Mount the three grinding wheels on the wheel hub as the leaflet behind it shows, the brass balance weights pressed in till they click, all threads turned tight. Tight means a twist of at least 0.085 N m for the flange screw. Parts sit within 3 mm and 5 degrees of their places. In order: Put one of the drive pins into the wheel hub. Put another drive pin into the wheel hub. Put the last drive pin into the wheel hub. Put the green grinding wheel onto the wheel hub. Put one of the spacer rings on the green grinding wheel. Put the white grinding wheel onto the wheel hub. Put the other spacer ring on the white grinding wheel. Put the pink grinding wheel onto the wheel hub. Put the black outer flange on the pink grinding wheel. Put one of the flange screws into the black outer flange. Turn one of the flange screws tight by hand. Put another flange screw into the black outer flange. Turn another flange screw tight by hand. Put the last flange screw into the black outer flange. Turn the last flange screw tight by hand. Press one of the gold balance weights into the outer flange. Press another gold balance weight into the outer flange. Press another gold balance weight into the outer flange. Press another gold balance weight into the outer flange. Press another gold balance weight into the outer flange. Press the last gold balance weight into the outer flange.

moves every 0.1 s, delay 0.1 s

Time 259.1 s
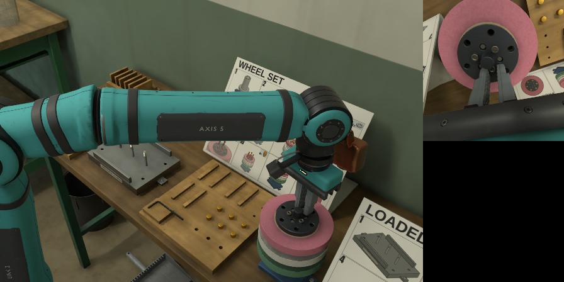C538 R549662397500600500430500572013

R496498500500453500500
hold
hold
R499498500500498500500
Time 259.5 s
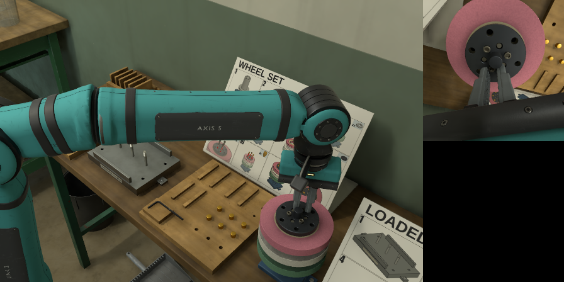C538 R548662398500600500402500519013

hold
hold
R500499499500521500487
R500499498501542500500
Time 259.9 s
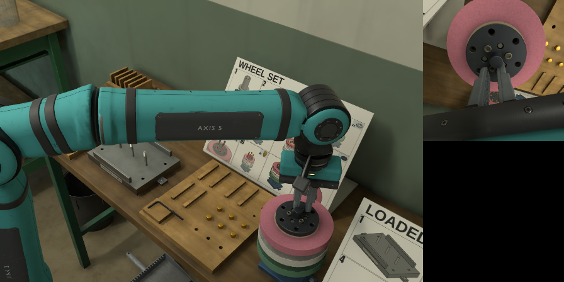C538 R548661398500600500402500517013

R501499498501559500500
R500499498501565500500
R500499497500567500500
R500499497500564500500
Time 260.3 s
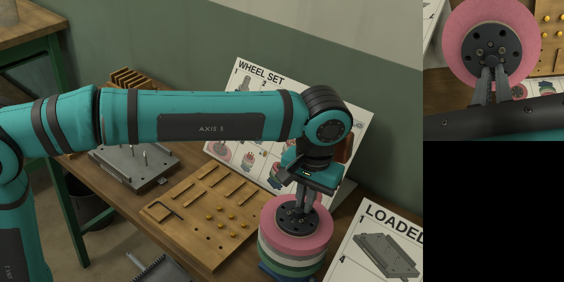C538 R549661397500600501423500564008

R499499497500547500500
R498499498500523500510
R498499500499490500505
R497499501499462500500
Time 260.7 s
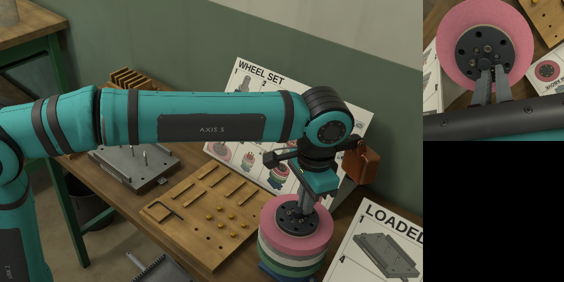C538 R549661397501600501470499595011

R497498502499443500500
R497498502500435500500
R496498502500433500500
R496499501500437500500
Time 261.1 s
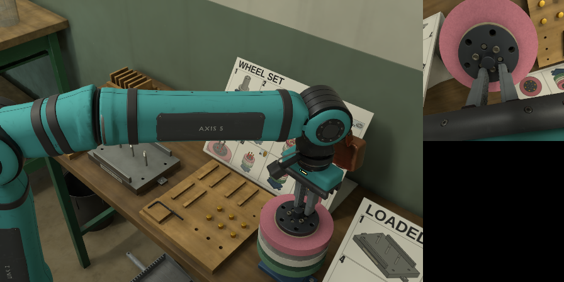C538 R549661397501600500429500570013

R497499501500454500500
R498499500500477500487
R500498499500511500500
R500498499500538500500
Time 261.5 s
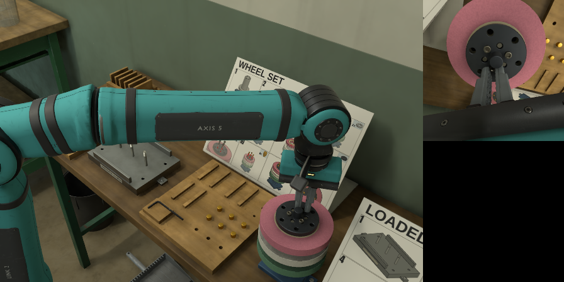C538 R548662397500600500402500520008

R500498498501557500500
R500498498501565500500
R500498497501567500500
R500498497500564500500
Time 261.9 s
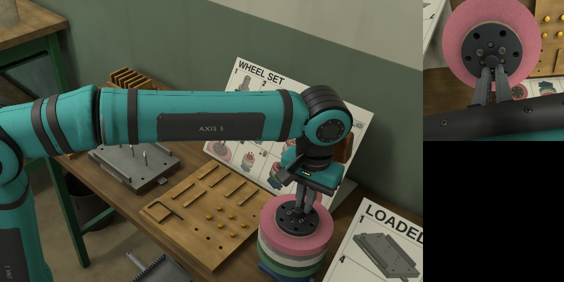C538 R549662397500600501423500564008

R499498498500547500500
R499498499500523500510
R498498500499490500505
R497498501499462500500
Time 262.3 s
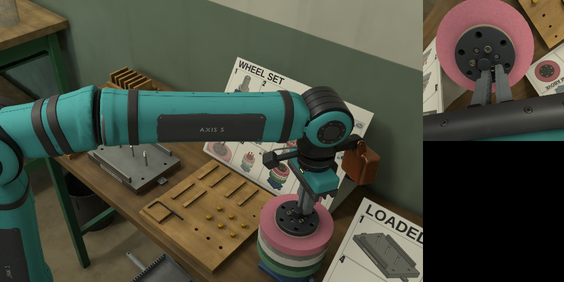C538 R549662397501600501470499595014

R497499502499443500500
R497499502500435500500
R497499501500433500500
R496499501500437500500
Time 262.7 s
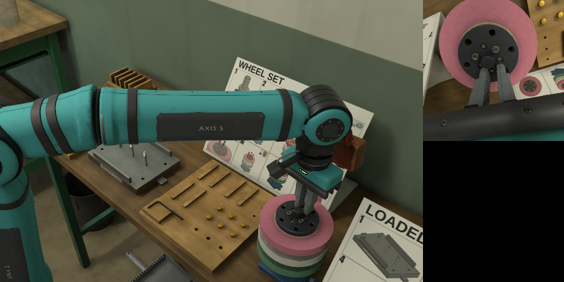C538 R549661397500600500428500570013

R497499500500454500500
R497499500500477500487
R499498499500511500500
R500498499501538500500
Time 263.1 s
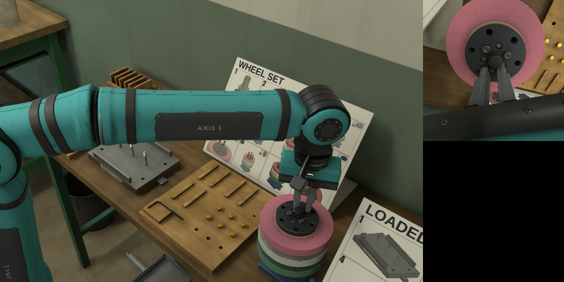C538 R548662398501600500402501520008

R500498498501557500500
R500498498501565500500
R500498497500568500500
R500498497500565501500
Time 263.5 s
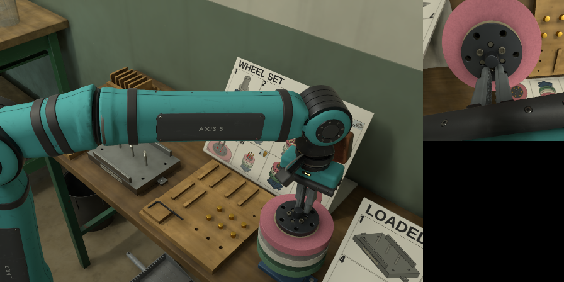C538 R549662397501600501423500564008

R499498497500547501500
R498498498500524500510
R498498500499490500505
R498499501499463500500
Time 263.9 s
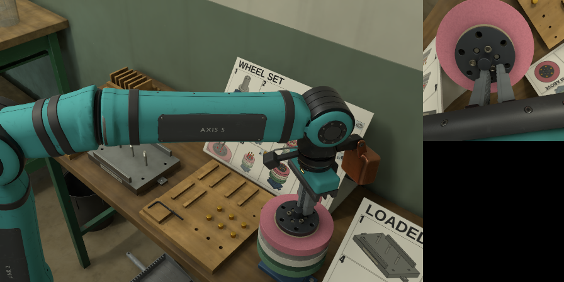C538 R549661397500600501469499595018

R497499502499444500500
R497499502500436500500
R496499502500433500500
R496499501500436500500
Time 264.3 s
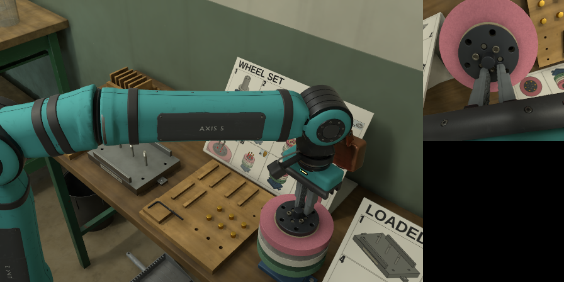C538 R549661397500600500429500570013

R497499501500453500500
R498498500500477500487
R499498499501511500500
R500498499501539500500
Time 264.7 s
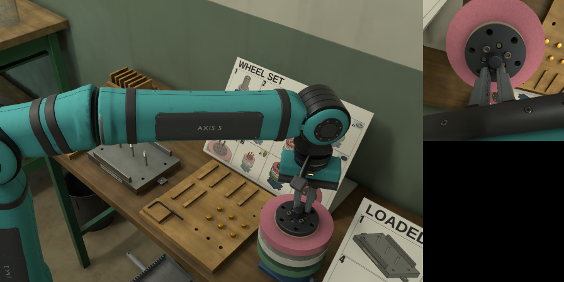C538 R548662398500600500402500520008

R500498498501557500500
R500498498500563500500
R498498500500494500500
hold
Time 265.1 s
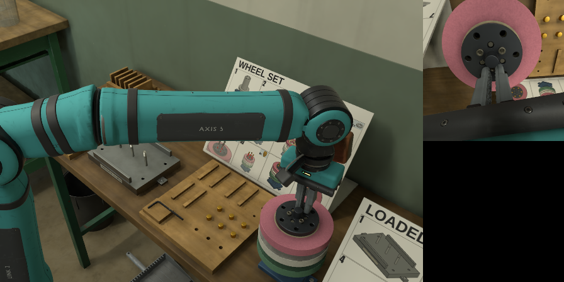C538 R549662397500600501422500563008

hold
hold
hold
R499499500500499500510
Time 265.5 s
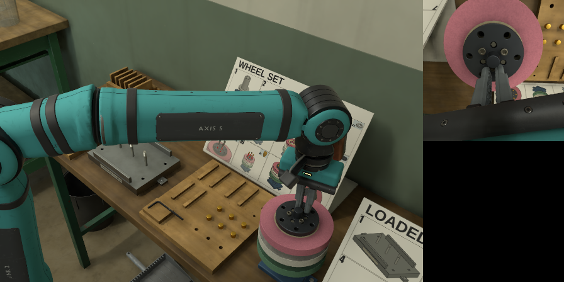C538 R549662397501600500411500545008

R499499500500500500505
hold
R498499499500495500500
R498499500500490500500
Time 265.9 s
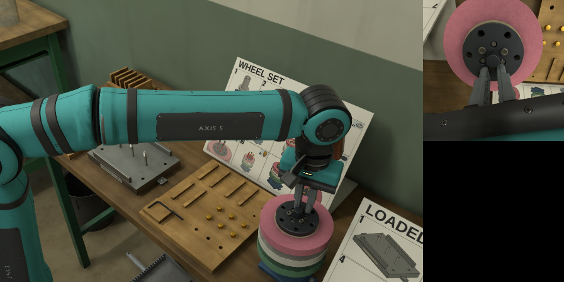C538 R549662398500600500410500544013

R498498500500485500500
R498498500500483500500
R498498500500482500500
R498499500500483500487
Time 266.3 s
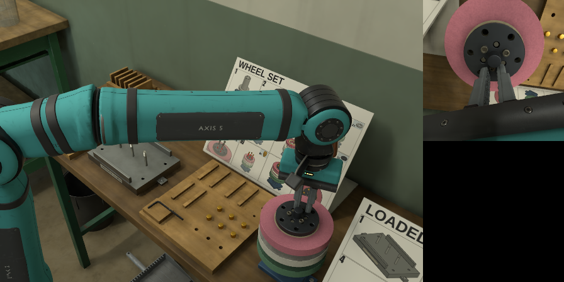C538 R548662398500600500406500534013

R498499500500487500500
hold
hold
R498499499501501500500
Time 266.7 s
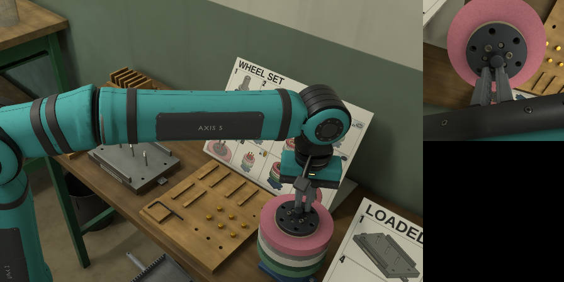C538 R548662398500600500401500517008

R499499499501518500500
R500499499500539500500
R501499498500556501500
R501499498500564501500
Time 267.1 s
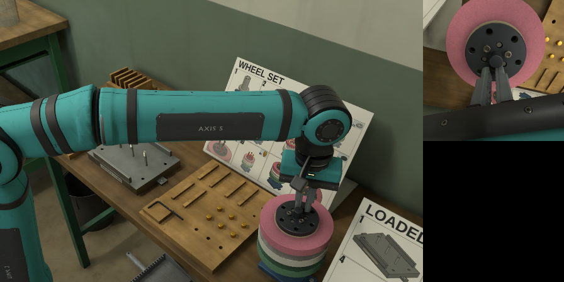C538 R548662398500600501405500531008

R501499497500567500500
R500499497499565500500
R500499498499549500500
R499499499
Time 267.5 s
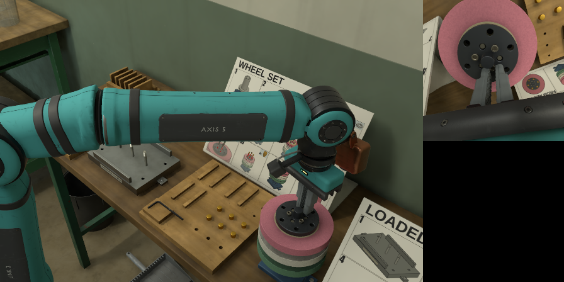C538 R549662397500600501448499586009

R499499499500511500500
hold
hold
hold
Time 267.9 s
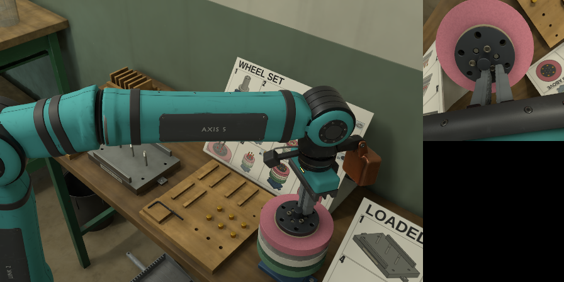C538 R549662397500600500471500596008

R498499500500500500510
R498499500500500500506
hold
hold
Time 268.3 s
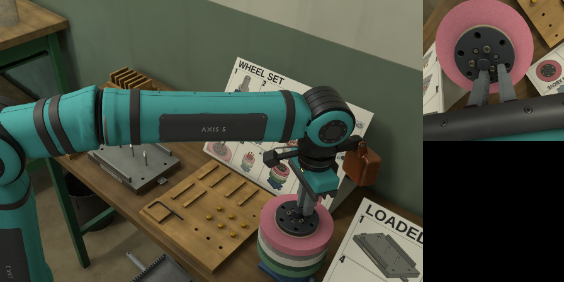C538 R549662397500600500471500596014

hold
R499498499
R499495499
R499488499
R497479500
R494468502
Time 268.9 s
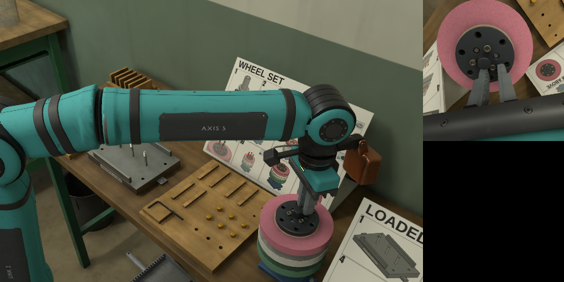C538 R549660397499600500471500596014

R486463507500499499500
R471465515
R456473524500498500510
R442485531500497500500
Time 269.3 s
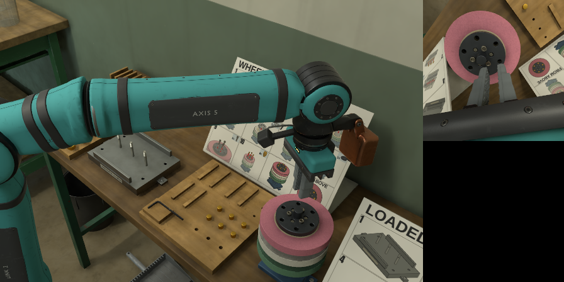C538 R544650399500600500470500595014

R437498535
R434509536501497500500
R435519535501497500500
R438529533501496500500
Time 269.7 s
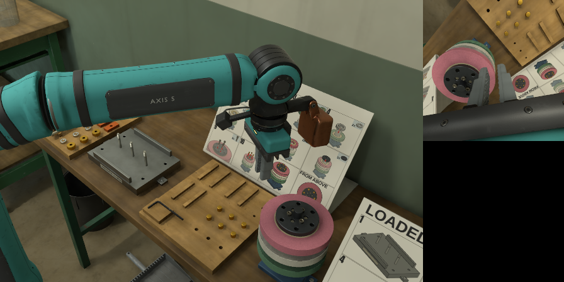C538 R525649410500600500467500594023

R443539531500496500500
R450549527500496500500
R458558522501497501500
R467565517501497501500
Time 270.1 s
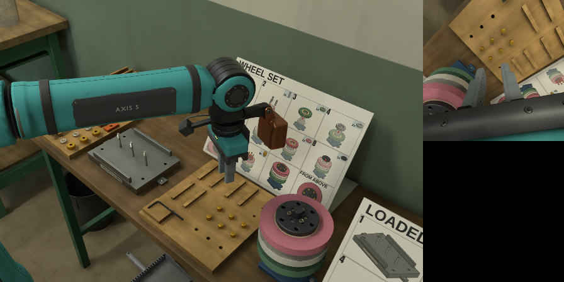C538 R507662420500600499463501593024

R476569512501497501500
R484570508
R490563505501498500500
R494549502
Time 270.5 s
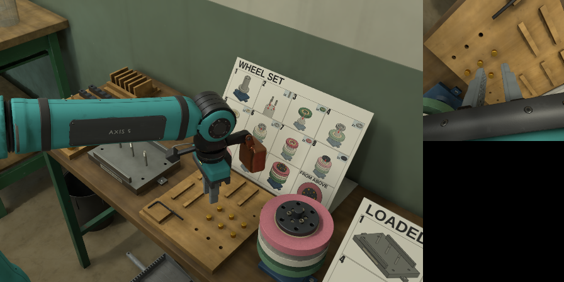C538 R500684424499600500460500592024

R497533501
R498517500
hold
hold
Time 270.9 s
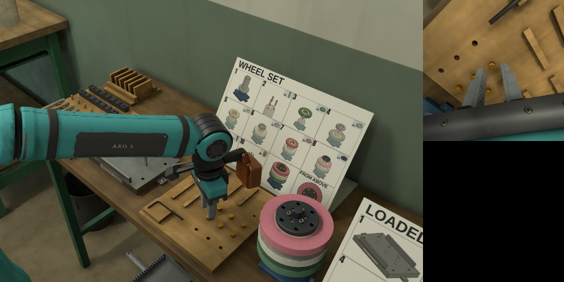C538 R499695425499600501459499591024

hold
R500504499
R500508498
R500512498
R499512499
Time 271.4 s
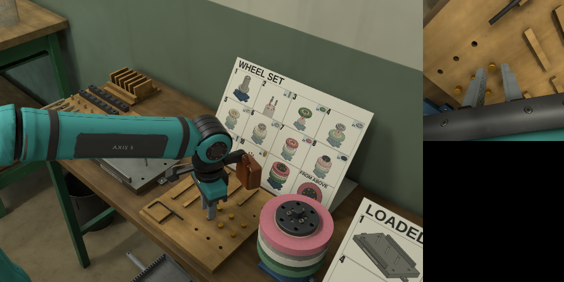C538 R499697425500600501459499591024

R499509499
hold
hold
hold
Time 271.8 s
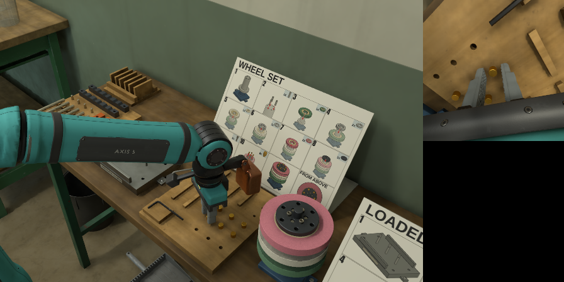C538 R499700425499600501459499591024

hold
R499499500500500500476
hold
hold
hold
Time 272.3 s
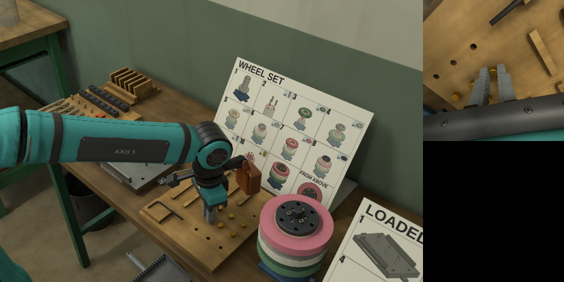C538 R499700425499600501459499591012

R499495499
R499490499
R499481499
R500471499
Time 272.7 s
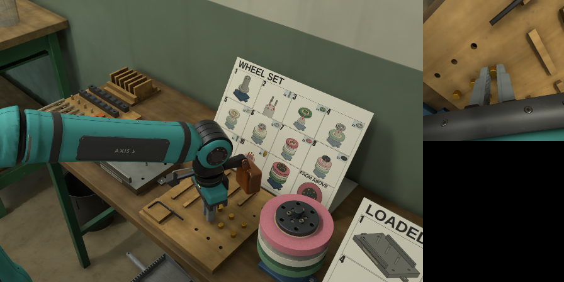C538 R499699425499600501459499591012

R502458497
R506444494
R512433488
R519429482
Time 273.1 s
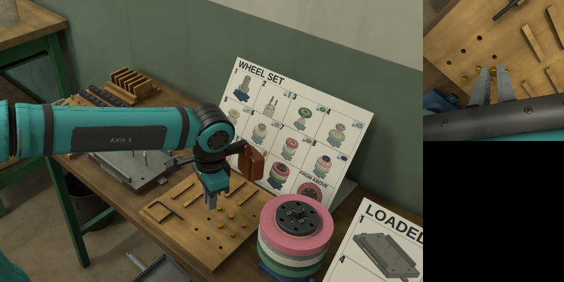C538 R500685424500600501459499591012

R527433474499499499500
R535440466
R543450459
R549460454
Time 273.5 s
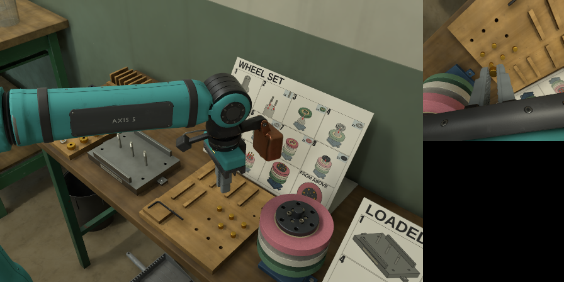C538 R509665416500600501459500591012

R553470450
R556480448
R552487450
R545494457
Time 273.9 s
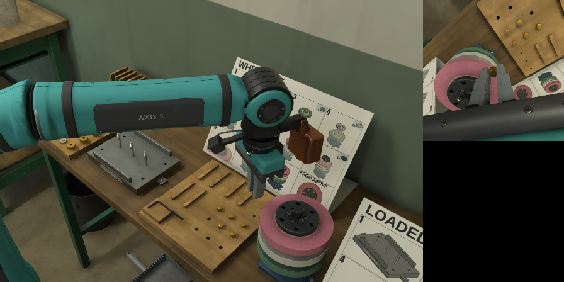C538 R526655400500600501459499591012

R532500468
R518507481
R507509491
R501507497
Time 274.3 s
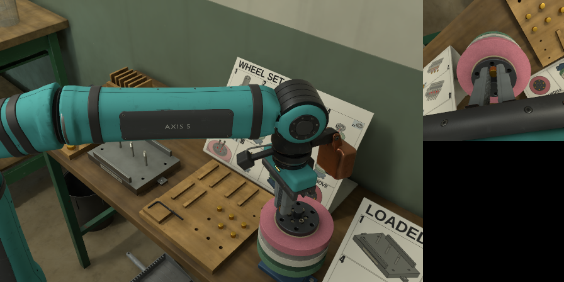C538 R537656391500600500459500591012

hold
hold
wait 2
R499501500501500501500
R499503500
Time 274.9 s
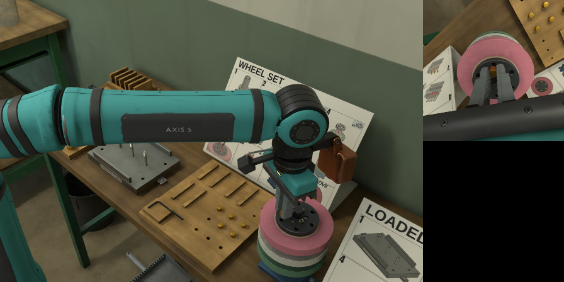C538 R537657390500600500459500591012

R499506500502500501500
R498507500
R498508500
R498509500
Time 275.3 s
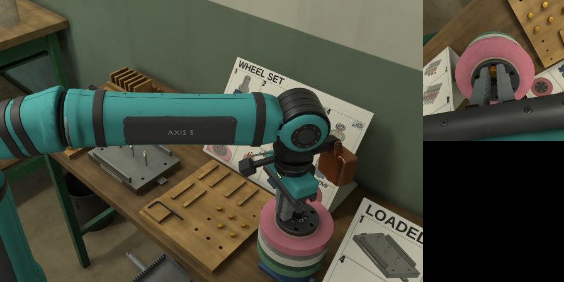C538 R537659391499600502459498591012

R499510500
R499510500
R499509500
R499508500500500501500
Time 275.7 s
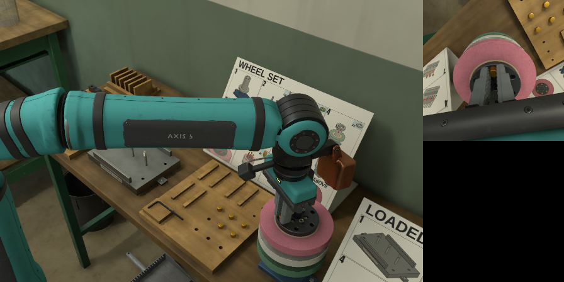C538 R537661391500600502459498591012

R499505500
R499502500
R499500500
R499499500
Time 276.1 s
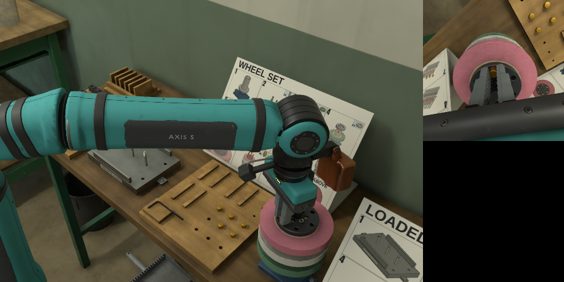C538 R537662391499600501459498591012

R499498500
R499497500
hold
hold
R498498500
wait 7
R499498500500500500510
R499499500500500500507
hold
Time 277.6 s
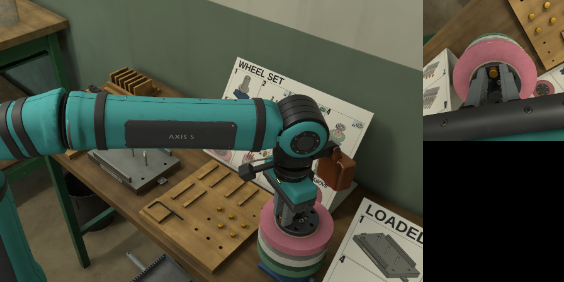C538 R537662391499600501459498591022

R499498499
R499497499
R498492500
R498486500
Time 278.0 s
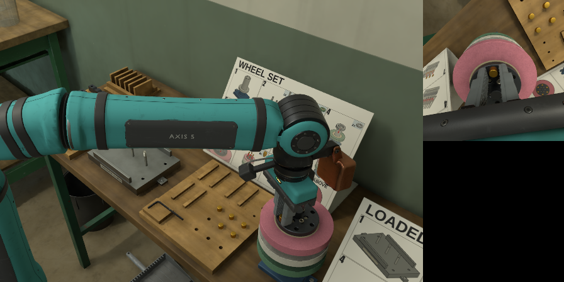C538 R537661391499600501459498591019

R493480505
R485478512500500500505
R473484523
R460494534
